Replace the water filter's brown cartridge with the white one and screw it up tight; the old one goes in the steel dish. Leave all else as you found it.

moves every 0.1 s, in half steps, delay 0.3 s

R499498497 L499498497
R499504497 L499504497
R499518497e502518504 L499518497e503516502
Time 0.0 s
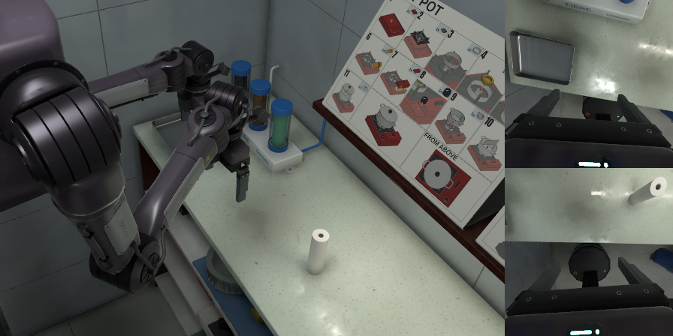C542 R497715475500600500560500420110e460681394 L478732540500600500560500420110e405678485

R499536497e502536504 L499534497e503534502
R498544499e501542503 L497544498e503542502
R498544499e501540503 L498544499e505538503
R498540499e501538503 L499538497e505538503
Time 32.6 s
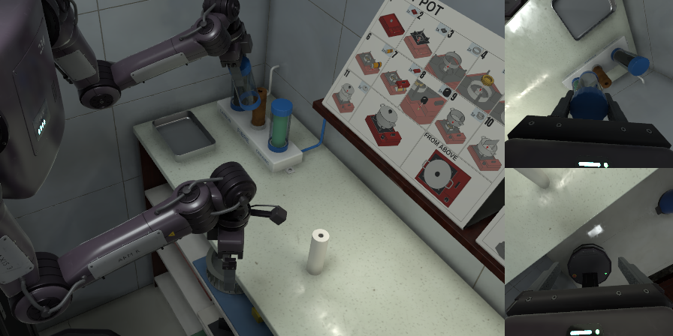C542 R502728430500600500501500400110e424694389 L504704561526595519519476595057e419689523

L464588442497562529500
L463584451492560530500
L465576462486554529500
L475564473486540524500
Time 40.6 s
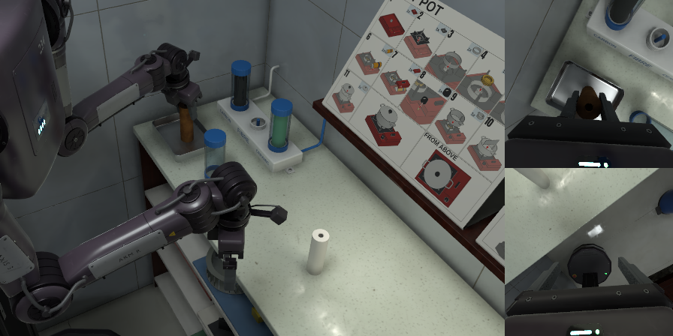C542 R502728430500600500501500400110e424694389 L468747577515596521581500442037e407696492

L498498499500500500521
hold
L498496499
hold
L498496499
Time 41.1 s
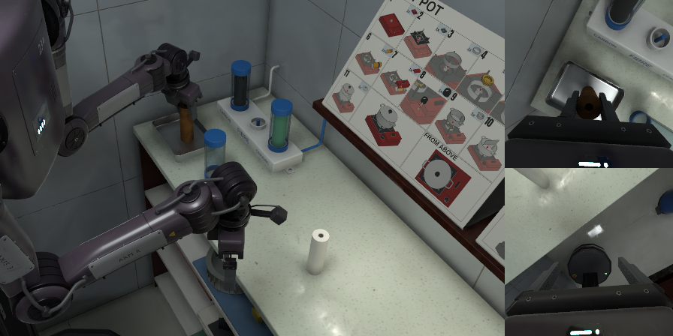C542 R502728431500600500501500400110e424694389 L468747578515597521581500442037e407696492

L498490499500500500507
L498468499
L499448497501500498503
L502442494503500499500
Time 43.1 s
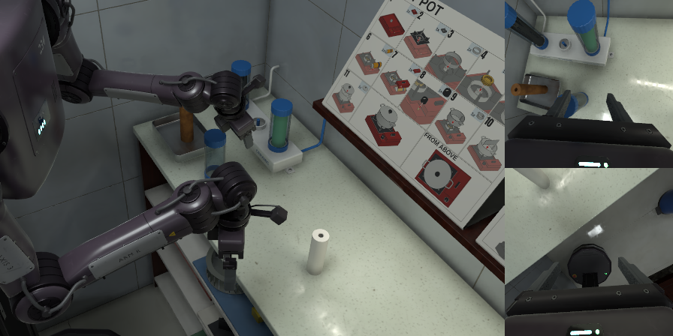C542 R502728431500600500501500400110e424694389 L509725525517590540556525421068e413688527

L560496410494528506500
L558498409492530504500
L558500409491530503500
L554510409489530505500
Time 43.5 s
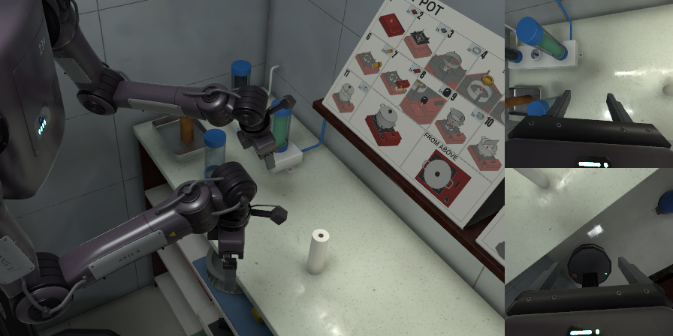C542 R502728430500600500501500400110e424694389 L524724506520592533538524411068e428689518

L551520406488530504500
L549524405486532503500
L551524406484534502500
L550524408483534501500
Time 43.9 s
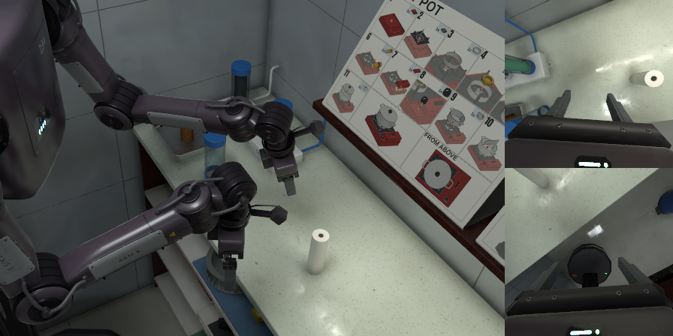C542 R502728430500600500501500400110e424694389 L535726488522595523518519403068e437689507

L546524413482534498500
L537520431485528497500
L525512452488520499500
L512504475494510498500
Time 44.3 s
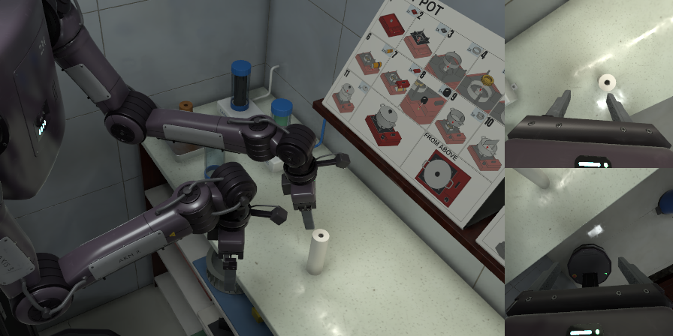C542 R502728430500600500501500400110e424694389 L547732467524597505492507401068e446686493

L502500494497502498500
hold
hold
hold
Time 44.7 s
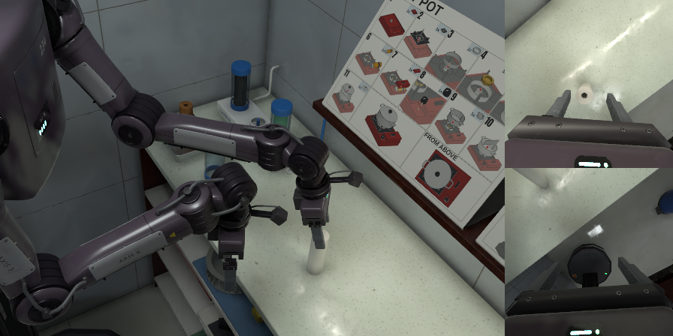C542 R502728430500600500501500400110e424694389 L552734458525597495479501402068e451682486

hold
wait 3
L501514506500500500495
L503530509500500500488
L503540509
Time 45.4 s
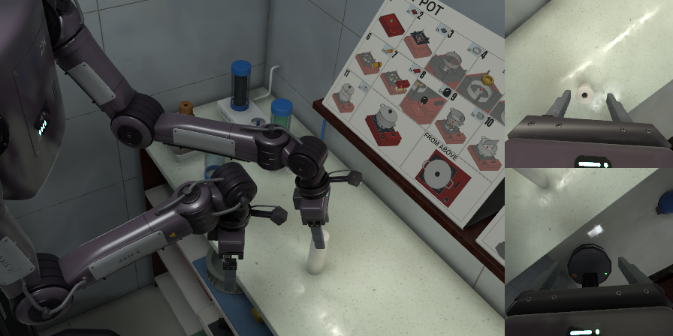C542 R502728430500600500501500400110e424694389 L552735458526597495480500402068e451682486

L503544507500500500485
L501538506
L499528502
L497516501
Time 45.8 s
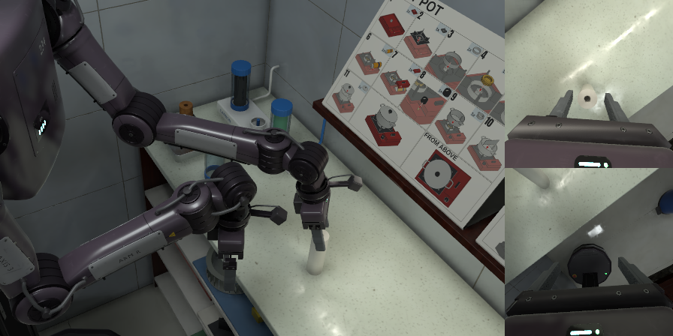C542 R502728430500600500501500400110e424694389 L553742460525597495480500402052e452681487

L496508499500500500481
hold
L498500499
hold
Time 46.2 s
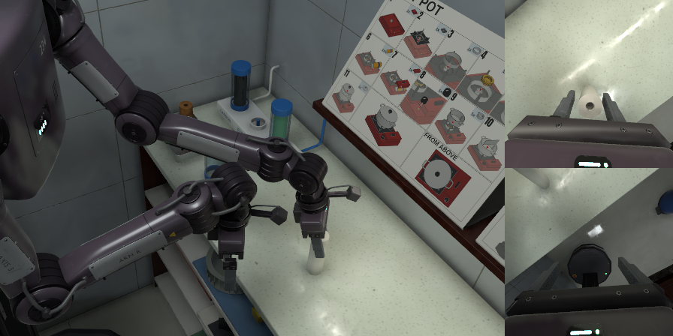C542 R502728430500600500501500400110e424694389 L554748460525597495480500402052e453681487

hold
L495486504500498500495
L491474513
L483470539501492498500
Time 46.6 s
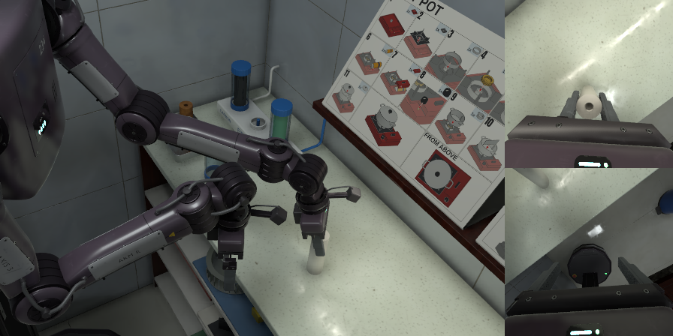C542 R502728430500600500501500400110e424694389 L554748460525597495480500402037e453681487

L473474566501486498500
L464480582500484500500
L462484593500482500500
L463486595500480500500
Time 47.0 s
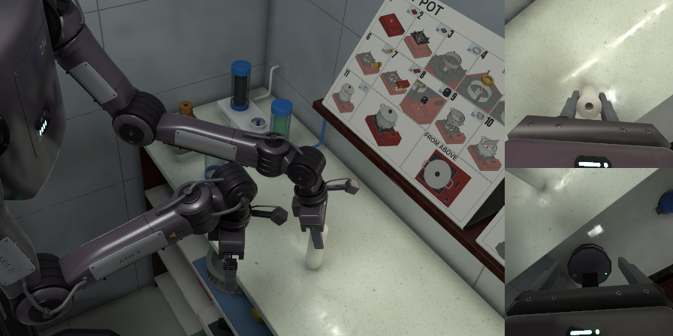C542 R502728430500600500501500400110e424694389 L552744464526597496483500401037e450683489

L461488594500480500500
L461488594500482500500
L460488596502482501500
L461488594502482501500
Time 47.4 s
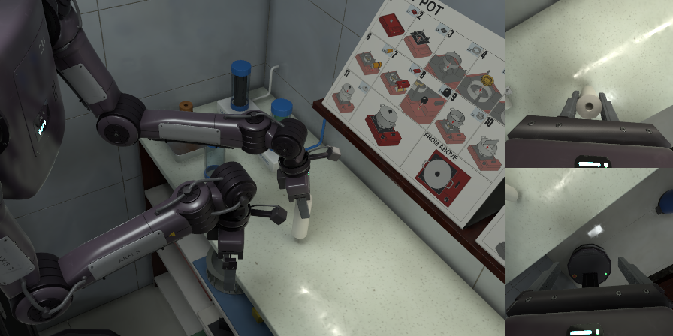C542 R502728431500600500501500400110e424694389 L543740487526596500499500400037e437690496

L461488594500480500500
L461488594500480500500
L461488594500482500500
L461488594500482500500
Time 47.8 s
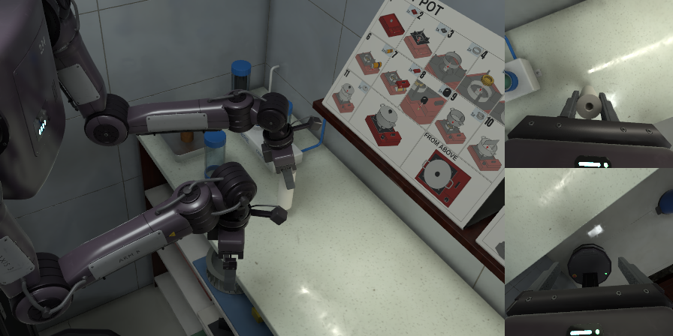C542 R502728430500600500501500400110e424694389 L535738506526597503511500401037e431692498

L461488594502480501500
L461484594502480501500
L461484594500482500500
L465482595501482498500
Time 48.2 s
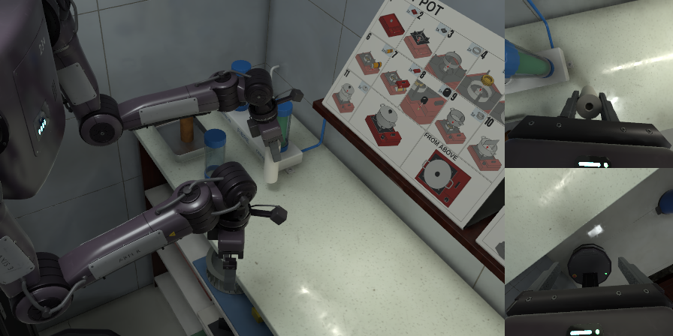C542 R502728431500600500501500400110e424694389 L527736528525597506525499403037e427693499

L470480595503480499500
L480484598502480501500
L491488600500482500500
L505490600500482500500
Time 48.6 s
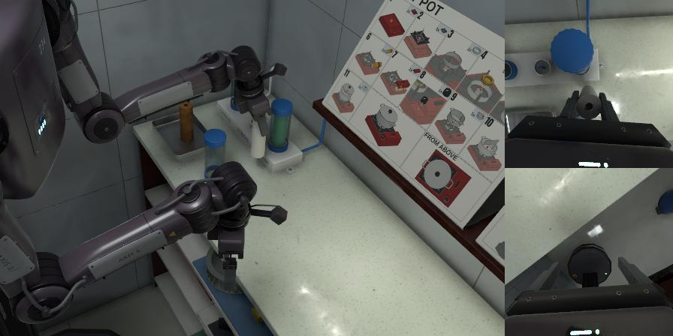C542 R502728431500600500501500400110e424694389 L518732552524597511541500409037e427693503

L515494592500482500500
L516496573501486498500
L511498548503490499500
L504496522
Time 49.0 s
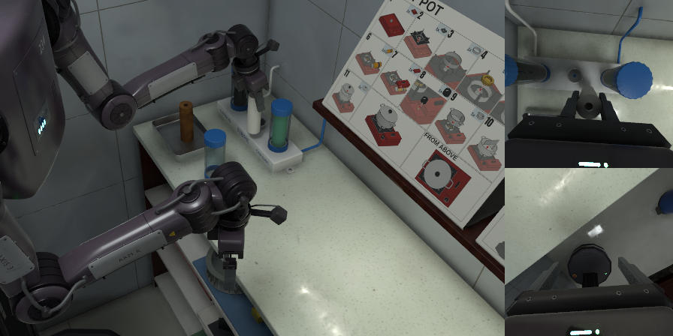C542 R502728431500600500501500400110e424694389 L518731575522597513554500416037e435688515

hold
hold
hold
L498498499
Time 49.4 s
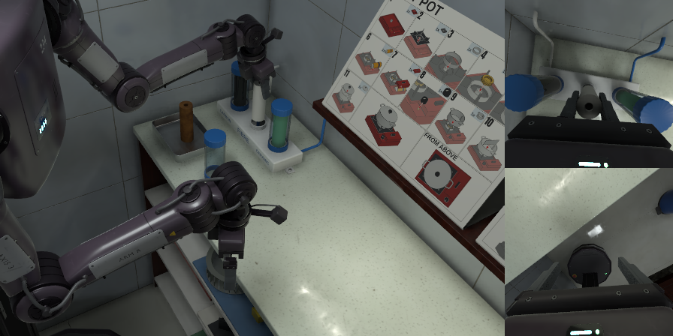C542 R502728431500600500501500400110e424694389 L520731585521597515559500419037e438685519

hold
L499502497
L501512496
L499518497
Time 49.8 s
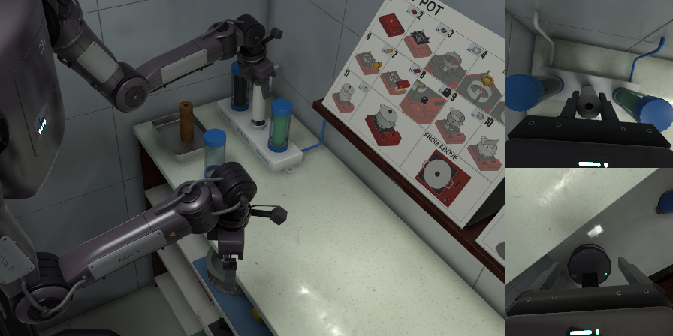C542 R502728430500600500501500400110e424694389 L520731584521597516559500419037e438685519

L498520499498498499500e502496511
L499520497
L498520499
L498514499
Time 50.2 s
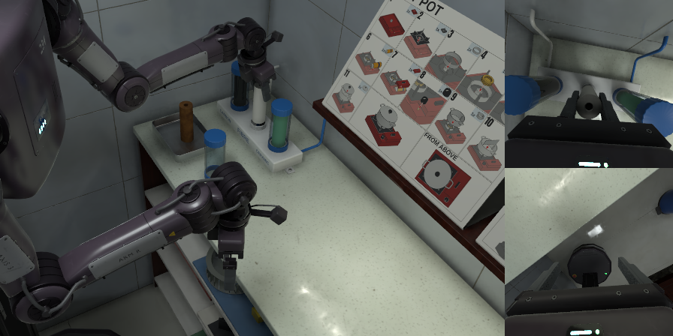C542 R502728430500600500501500400110e424694389 L520734584521597515559500419037e438685520

hold
hold
L499500497500500500521
L499498497
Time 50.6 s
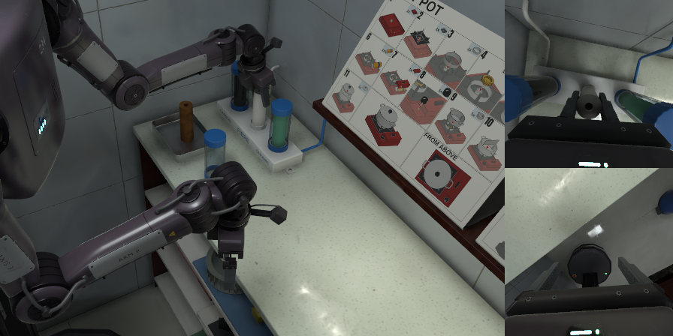C542 R502728431500600500501500400110e424694389 L520738585521597515559499420037e437685521

hold
hold
L499496497
L497490498500502500523
L497470498
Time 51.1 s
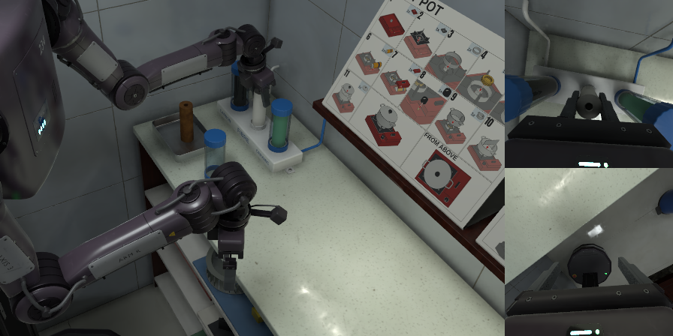C542 R502728431500600500501500400110e424694389 L520738584521597515560500420042e437685521

L497452498500498500510
L495446497500496500500
L491450492499490502500
L476462474496474502500
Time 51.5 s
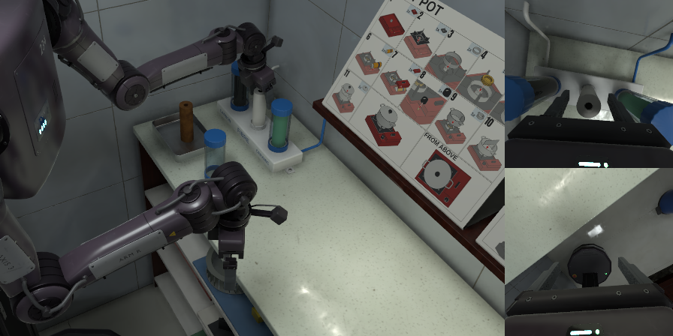C542 R502728431500600500501500400110e424694389 L521736584521597515559500419072e438685520

L459474453494456506500
L444482436492440509500
L436488426490432508500
L433494421488428507500
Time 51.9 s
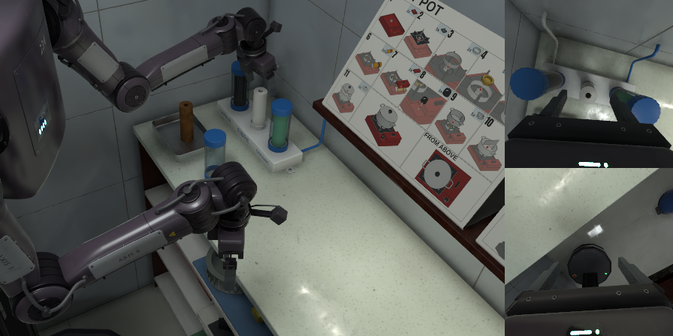C542 R502728431500600500501500400110e424694389 L517725581517597516571499429082e435687517

L435500418487428506500
L441504415486428503500
L449510411487428501500
L455518409487428501500
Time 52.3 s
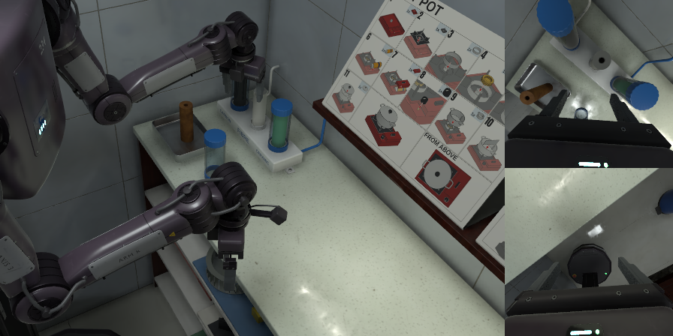C542 R502728430500600500501500400110e424694389 L505723567506599514595499467082e427691513

L460524416487432498500
L470522434489446498500
L477514456494464498500
L487506477497482501500
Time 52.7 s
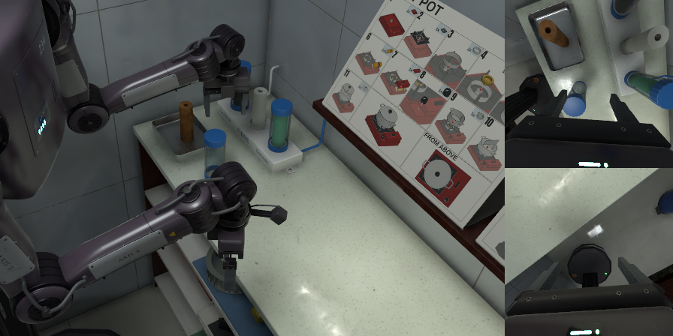C542 R502728431500600500501500400110e424694389 L494725548499600505597499522082e415694509

hold
L498500499500500500500
hold
L497500498500500500497
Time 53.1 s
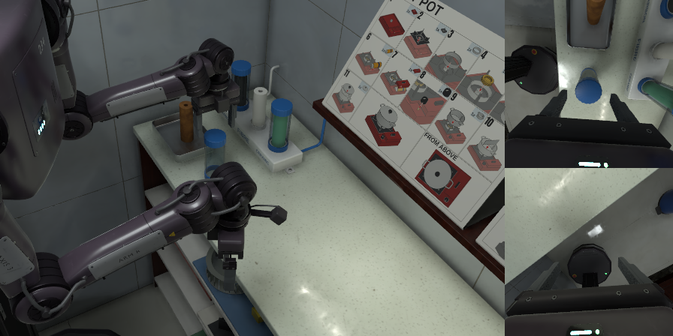C542 R502728430500600500501500400110e424694389 L489729537500600500586500551082e409695505

L497514498
L498530499
L499542497
L499550497501500498490
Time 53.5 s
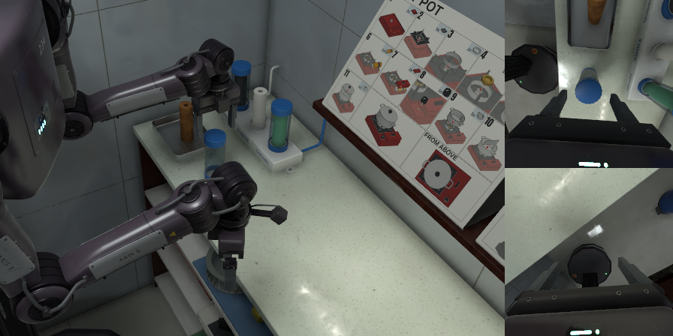C542 R502728431500600500501500400110e424694389 L489729537500600500586500551082e409695505

L498542499
L497528498
L497516498
L497508498500500500460
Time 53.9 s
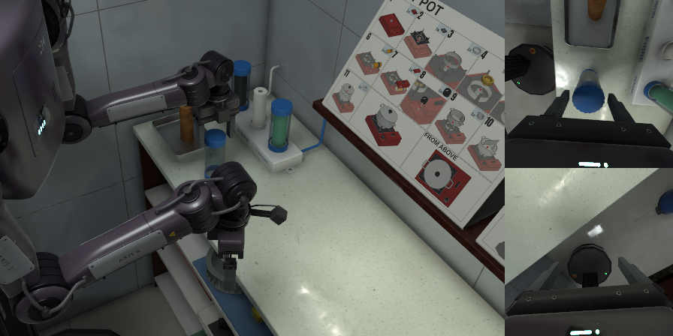C542 R502728431500600500501500400110e424694389 L490738537500600500586500551072e409696501

L498502499500500500460
L499500497500500500460
L499500497501500498490
L498500499501500498490
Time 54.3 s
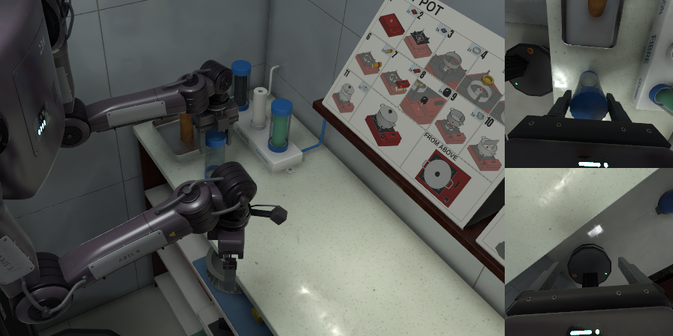C542 R502728431500600500501500400110e424694389 L489743537500600500586500551057e409696499

L500500500500500500490
hold
hold
hold
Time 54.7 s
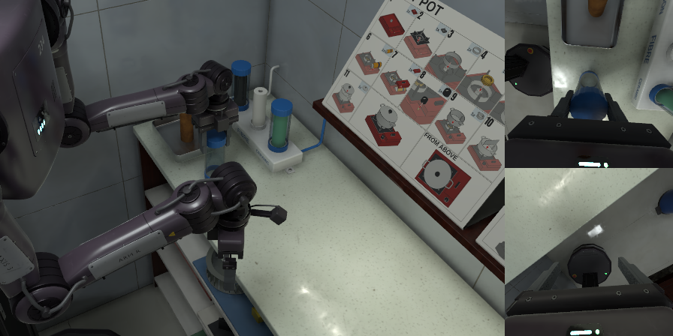C542 R502728430500600500501500400110e424694389 L489743537500600500586500551057e409696499

hold
L502476501506496492500
L506448506513488485500
L514430519517476478500
L524422533516466472500
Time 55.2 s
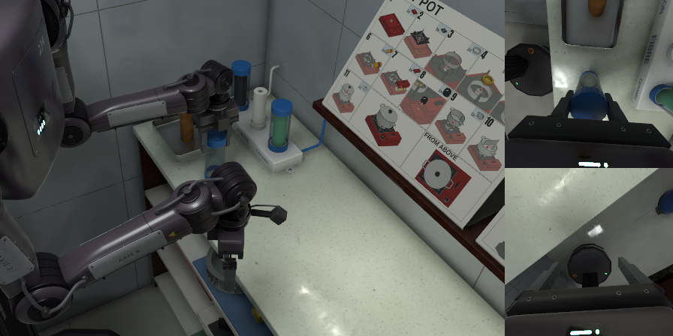C542 R502728431500600500501500400110e424694389 L490741538502600501586498552057e408696500

L536418543513460470500
L544418553510456471500
L546420557504452476500
L544422556496452481500
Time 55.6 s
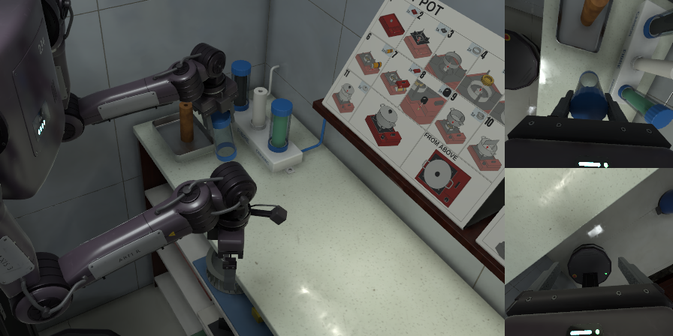C542 R502728430500600500501500400110e424694389 L495725545519597516568475569057e406695505

L544426556490452486500
L543430558484450492500
L541440564478450500500
L539452567476450508500
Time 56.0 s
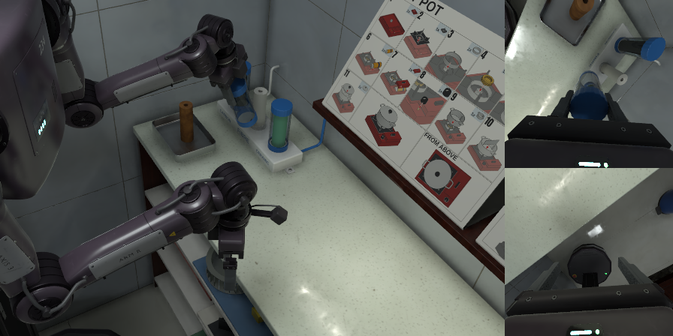C542 R502728431500600500501500400110e424694389 L506708558526594523534469589057e418692517

L535472569474450514500
L529494568474454517500
L520506557477462516500
L510508538483472515500
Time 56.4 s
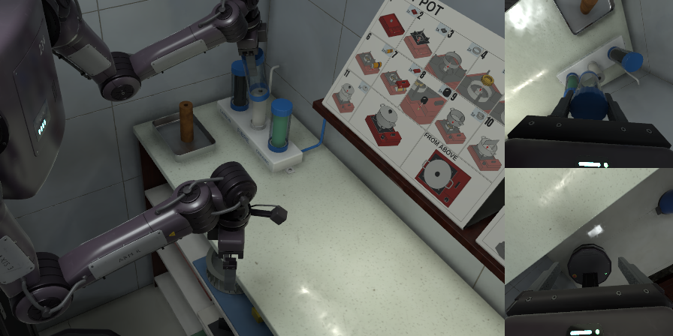C542 R502728431500600500501500400110e424694389 L515698573514598513497488599057e438680530

L503504517492486509500
L497500501
hold
hold
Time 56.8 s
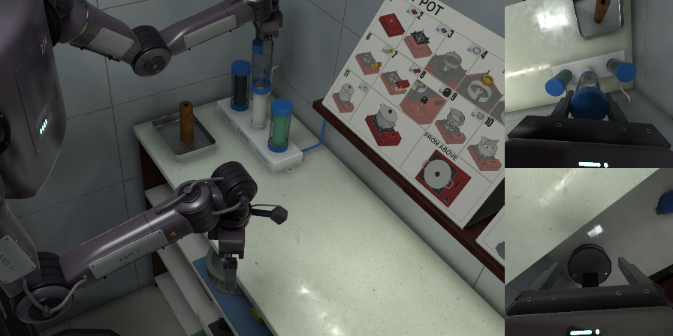C542 R502728431500600500501500400110e424694389 L519700583502600501476500597057e449670534

hold
L499498497499500502500
L499510497
L498532499
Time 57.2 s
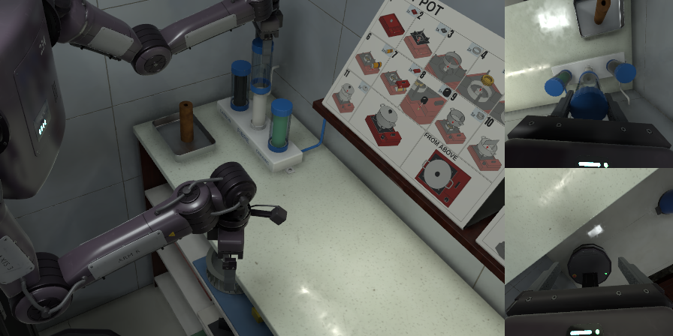C542 R502728430500600500501500400110e424694389 L519700583501600501476500597057e450669534

L499552497
L498566496
L497574498500500500500
L497576498
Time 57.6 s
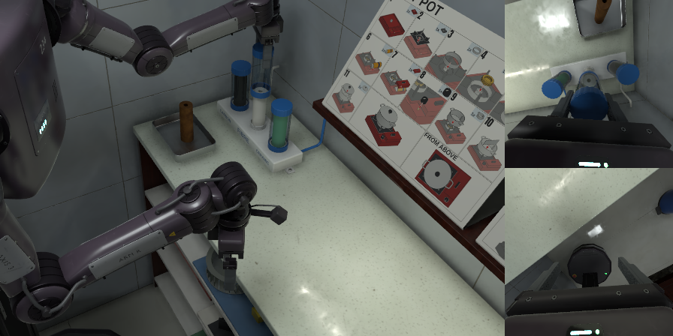C542 R502728431500600500501500400110e424694389 L519707583501600500476500597057e451670531

L498566496500500500500
L496550495
L497532498500500500500
L497522498
